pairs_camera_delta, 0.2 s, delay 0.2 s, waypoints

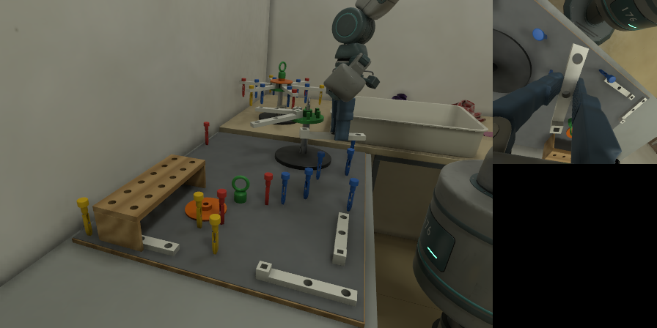R 234 -71 780, -3 96 27, 0 27 -96, 21. Base. Camera 409, 3 -91 -41

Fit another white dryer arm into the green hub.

position x=+31 y=-73 z=+66 rotation rx=-0.3 ry=+25.0 rz=+10.5 grip=-12 | base forward=+1 left=+1 turn_left=+0.0
